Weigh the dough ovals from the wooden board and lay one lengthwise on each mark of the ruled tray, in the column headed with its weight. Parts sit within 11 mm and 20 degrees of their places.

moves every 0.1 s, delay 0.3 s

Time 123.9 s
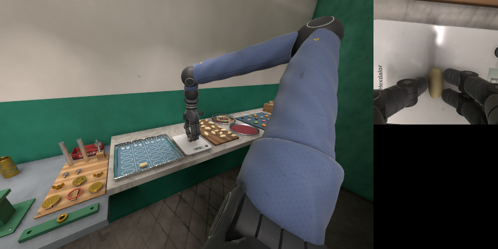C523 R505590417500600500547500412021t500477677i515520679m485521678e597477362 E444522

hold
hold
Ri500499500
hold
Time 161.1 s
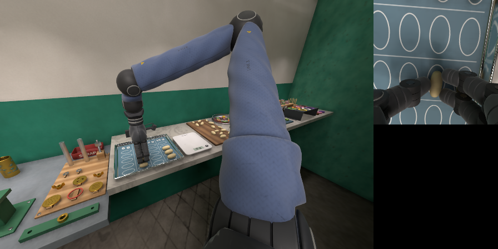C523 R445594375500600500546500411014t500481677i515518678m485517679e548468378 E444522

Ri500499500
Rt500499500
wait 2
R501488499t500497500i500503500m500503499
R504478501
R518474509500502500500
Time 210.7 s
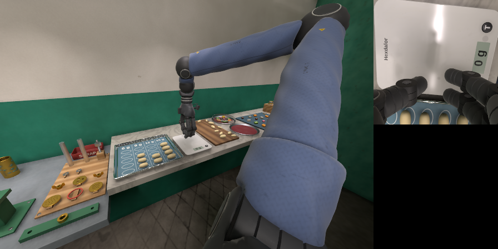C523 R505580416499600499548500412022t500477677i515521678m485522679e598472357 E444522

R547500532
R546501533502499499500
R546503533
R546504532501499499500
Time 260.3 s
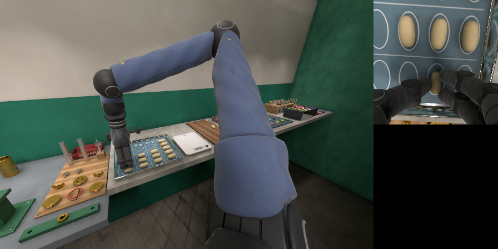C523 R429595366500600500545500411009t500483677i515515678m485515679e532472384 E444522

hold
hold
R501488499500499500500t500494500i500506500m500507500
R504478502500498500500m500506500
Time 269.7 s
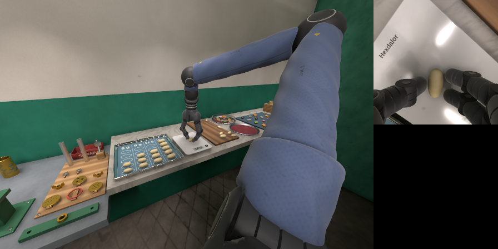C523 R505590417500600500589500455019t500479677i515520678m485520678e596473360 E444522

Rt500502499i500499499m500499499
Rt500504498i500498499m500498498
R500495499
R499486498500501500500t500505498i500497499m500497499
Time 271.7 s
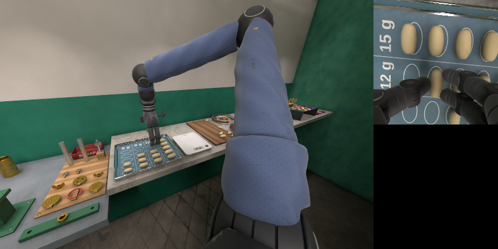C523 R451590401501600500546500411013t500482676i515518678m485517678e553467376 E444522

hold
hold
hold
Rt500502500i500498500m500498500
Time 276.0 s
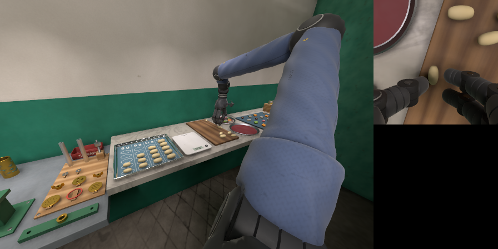C523 R562585466500600499425499434019t500479677i515520678m485520678e596475361 E444522

hold
hold
R500500500
R500501500
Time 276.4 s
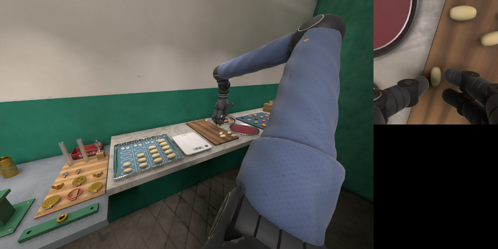C523 R562585466500600500425500434019t500479677i515520678m485520678e597475361 E444522

R500503499500499500500
R500504499
R500504499501499501500
R500504499
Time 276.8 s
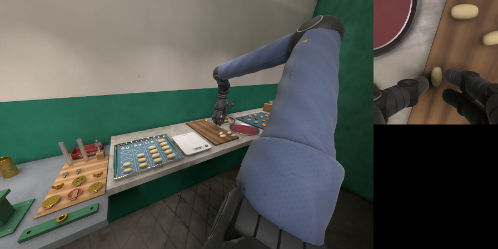C523 R562586466500600500425500434019t500479677i515520678m485520678e597476361 E444522

R500504498500500500500
R500504498
R500504499
R501504499
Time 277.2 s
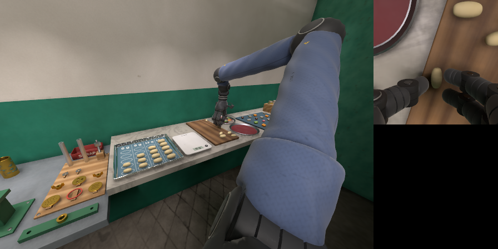C523 R561589466500600500426500433019t500479677i515520678m485520678e598477362 E444522

R501504498
R500504498
R500504499
R500504499
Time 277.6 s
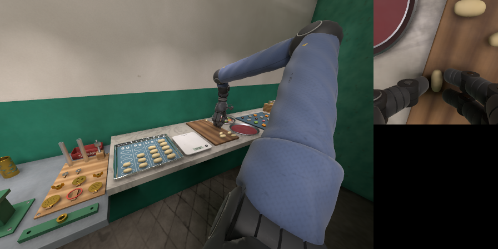C523 R562591466500600500426500433019t500479677i515520678m485520678e599479362 E444522

R500498499t500499500
hold
hold
R500498498
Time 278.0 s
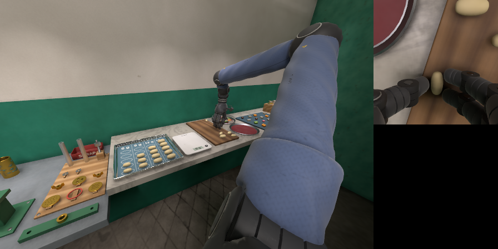C523 R562592466500600500426500433019t500479677i515520678m485520678e599479363 E444522

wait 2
Rt500502500i500498500m500498500
Rt500505500i500495500m500495500
Rm500495500
Rt500505500i500495500m500495500
Rt500501500i500495500m500495500
Rt500502499i500498499m500498499
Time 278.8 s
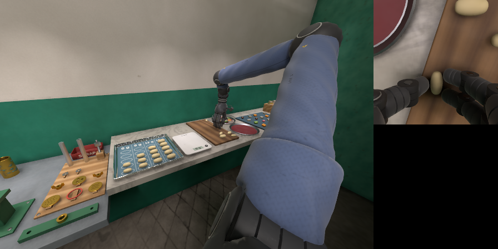C523 R561592466500600500426500433014t500481677i515518678m485518678e599479363 E444522

Rt500504498i500498498m500498498
R499492498500499500500i500499499m500499499
R498482497500498500500t500506498i500497499m500497499
R488476487500495500500t500505499
R474477475500491500500
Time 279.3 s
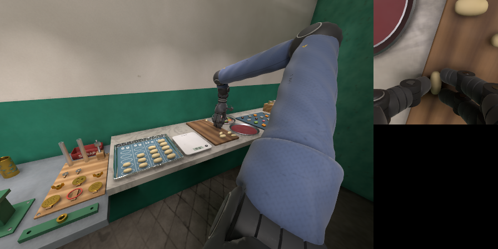C523 R561592466500600500426500433010t500483676i515515678m485515678e598479362 E444522

R464482467500488500500
R461487465500487500500
R460491464500487501500
R460493464500487501500
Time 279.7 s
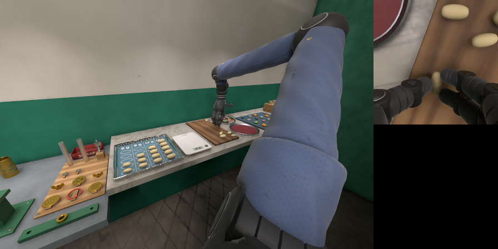C523 R554584459500600500433500426009t500484677i515515678m485515678e597472357 E444522

R460495463499488501500
R460497463499488501500
R459498463499487501500
R459500463499487501500e493496501
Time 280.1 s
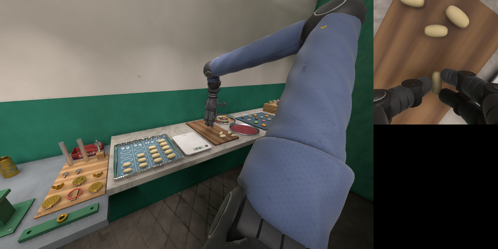C523 R536580445500600501448501414009t500484677i515515678m485515678e598468352 E444522

R460502464499487500500e492497503
R460505464500487501500e493500507
R465511469500488501500e495505511
R473518475499490501500e496509515
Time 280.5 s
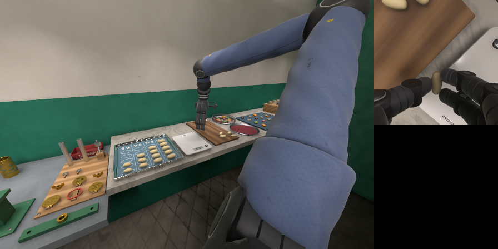C523 R517581427501600501468501405009t500484677i515515678m485515678e595466352 E444522

R483520484499494501500
R493516493
R499510498
hold
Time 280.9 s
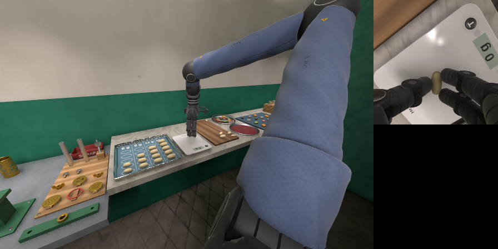C523 R506587418501600501481501402009t500484677i515515678m485515678e592467356 E444522

hold
hold
Rt500503499
Rt500501500i500499500m500499500
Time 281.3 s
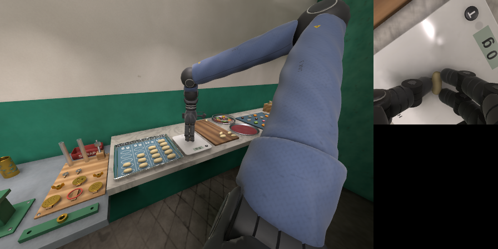C523 R505591417500600500482500402009t500484677i515515678m485515678e593469357 E444522

Rt500499500i500501500m500501500
Rt500498500i500502500m500502500
Rt500497500i500503500m500503500
Rt500496500i500504500m500504500
Ri500503500m500503500
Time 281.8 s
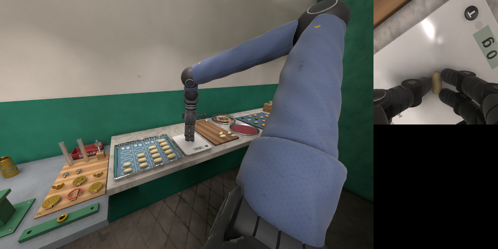C523 R505591417500600500482500402011t500483677i515516678m485516678e593469357 E444522

hold
hold
hold
hold
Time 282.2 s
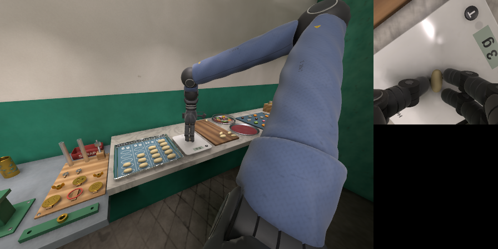C523 R505591417500600500482500402018t500479677i515520678m485520678e593469357 E444522

hold
R502499498t500506500i500495500m500494500
R503500498
Rt500506500i500494500
Rt500501500i500494500
Rt500504498i500498499m500497499
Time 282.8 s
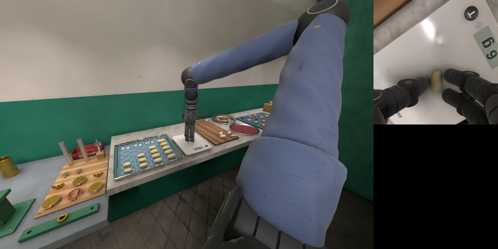C523 R505591417500600500482500402014t500481677i515518678m485518678e594469357 E444522

R501499499t500505497i500498498
Rt500507498i500498499m500496499
R500497498i500496499
R498488497500499500500t500505499
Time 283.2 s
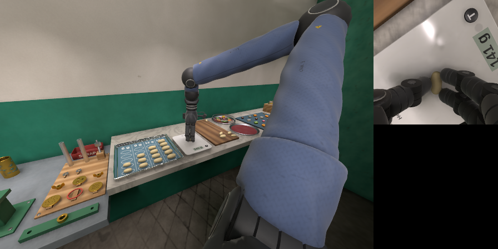C523 R506591417500600500482500402009t500484677i515516678m485515679e594469357 E444522

R493479495500497500500
R478477488500494500500
R462482479500491500500e483498511
R453488475500490500500e480506521
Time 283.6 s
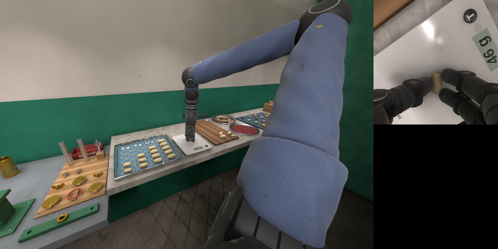C523 R505588416500600500483500401008t500485677i515516679m485515679e593467355 E444522

R452492474499489500500e475503520
R452495474499489500500e469495514
R451496473500489501500m500495498e467494513
R450498472500489501500e470505523
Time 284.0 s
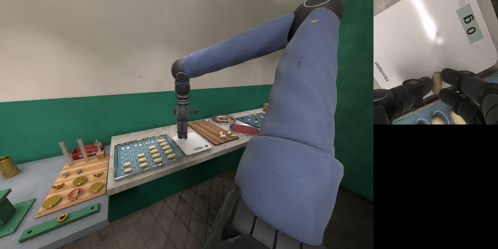C523 R489582408500600500496500400008t500485677i515516679m485515679e583466361 E444522

R450499473499489501500e468506523
R451501474499489501500e463502517
R450501473500489501500e463506520
R450502473500489501500e461506519
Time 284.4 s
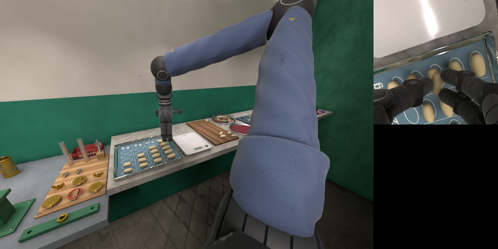C523 R467581397501600500512500401008t500485677i515516679m485515679e568464368 E444522

R451505474499489501500
R451506474499489501500
R453509474500489501500
R460515478500490502500e462512517
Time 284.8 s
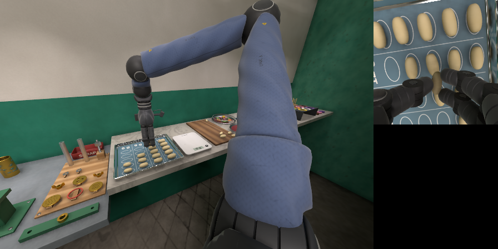C523 R443583385501600500531500405008t500485677i515515679m485515679e548462373 E444522

R469520484499492502500e473528530
R484521492499495501500e486534532
R495517497e496531527
R500508498500500501500e502519516
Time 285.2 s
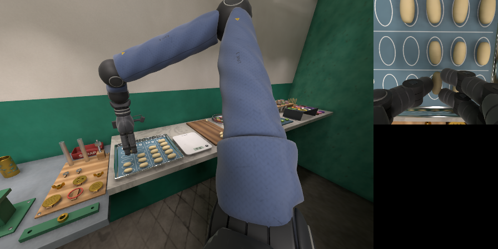C523 R428588377501600500543500410007t500485677i515515679m485515679e531465379 E444522

Re502508507
hold
hold
Rt500503499i500497499m500497499
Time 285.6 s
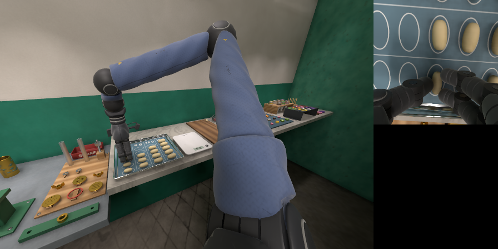C523 R425594376500600500545500411007t500485677i515515679m485515679e530472384 E444522

Rt500501500i500499500m500499500
Rt500499500i500501500m500501500
Rt500498500i500502500m500502500
Rt500497500i500503500m500503500
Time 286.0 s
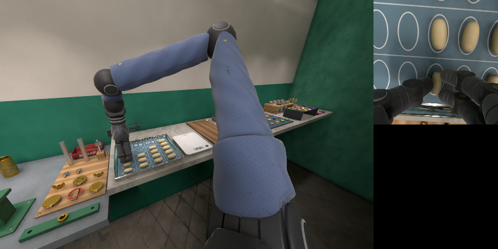C523 R425594376500600500545500411008t500485677i515516679m485515679e530473385 E444522

hold
Ri500501500
Rt500499499i500499499m500500499
hold
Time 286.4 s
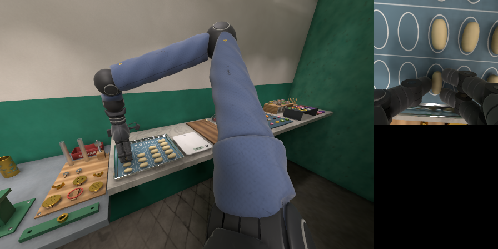C523 R425594376500600500545500411013t500482677i515518679m485517679e530473385 E444522

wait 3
R501488499t500497500i500503500m500503500
R504477503500498500500
R515473515500495500500
R528477528500492500500
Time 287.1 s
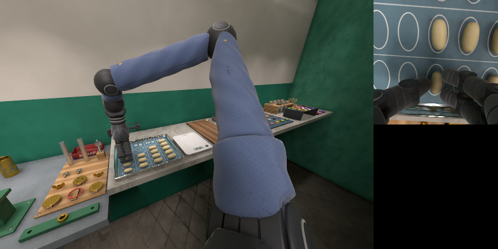C523 R425593376500600500545500411015t500481676i515518678m485518678e530472384 E444522

R535483536500491500500
R537487539501490500500e537510503
R537491540501490499500e534509501
R537493540501490499500e529496490
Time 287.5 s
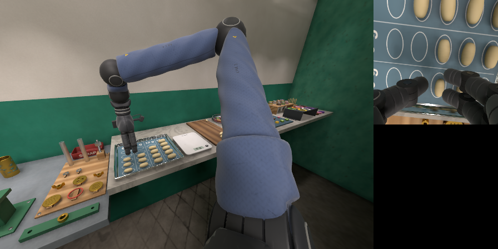C523 R435583387499600499554500416020t500478676i515520678m485520678e544471382 E444522

R538493540501490499500e526494488
R538492540501490499500e525498491
R538495540501491499500e519492487
R538496541501491499500e516491486
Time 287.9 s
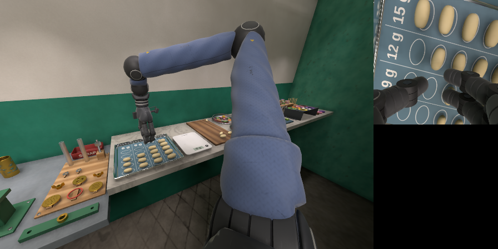C523 R451580404499600499566500425020t500478676i515520678m485520678e558472379 E444522

R538495540501490499500e516497492
R539497540501490499500e515503497
R539498541501490499500
R538498541501490499500
